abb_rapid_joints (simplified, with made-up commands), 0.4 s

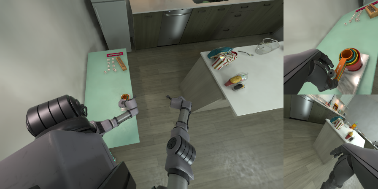R joints 47 -23 17 139 35 -141, 617 89 207, 0 0 -100, 100 0 0, 96, tips 15 -12 123, 26 105 124, 5 106 125, -16 106 122, -40 102 103. L joints -14 2 82 -29 -89 128, 231 386 110, 1 0 -100, 53 -85 0, 36, tips 15 -21 125, 23 -73 126, 5 -73 126, -11 -40 66, -27 -38 59. Torso joints 790. Base. Camera 195 48 1030, 24 33 -92, 81 -59 0
T_ROB_R: MoveAbsJ [47.4,-22.6,17.2,139.4,35.4,-140.8], v10, fine, tool0;
T_ROB_R: g_MoveTo 96.0;
T_ROB_R: Set_thumb [15.0,-12.1,123.1];
T_ROB_R: Set_index [25.9,105.4,124.4];
T_ROB_R: Set_middle [5.0,106.3,125.3];
T_ROB_R: Set_ring [-16.1,106.2,121.7];
T_ROB_R: Set_little [-39.7,102.0,103.2];
T_ROB_L: MoveAbsJ [-14.2,1.8,81.7,-29.1,-88.6,128.4], v10, fine, tool0;
T_ROB_L: g_MoveTo 36.4;
T_ROB_L: Set_thumb [15.1,-21.4,124.8];
T_ROB_L: Set_index [22.8,-72.7,125.9];
T_ROB_L: Set_middle [5.0,-72.7,125.8];
T_ROB_L: Set_ring [-11.3,-39.8,65.8];
T_ROB_L: Set_little [-27.0,-37.6,59.1];
Set_torso [790.4];
Set_base [0.0,0.0,0.0];

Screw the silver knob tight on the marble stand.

T_ROB_R: MoveAbsJ [47.5,-22.5,17.0,139.5,35.4,-140.8], v10, fine, tool0;
T_ROB_L: MoveAbsJ [-5.3,6.3,76.2,-8.1,-105.4,156.4], v300, fine, tool0;
T_ROB_L: g_MoveTo 36.7;
T_ROB_L: Set_thumb [15.2,-21.4,124.8];
T_ROB_L: Set_index [23.2,-72.6,125.9];
T_ROB_L: Set_ring [-11.3,-39.8,65.9];
T_ROB_L: Set_little [-27.5,-38.4,58.6];
Set_base [0.1,0.1,0.0];
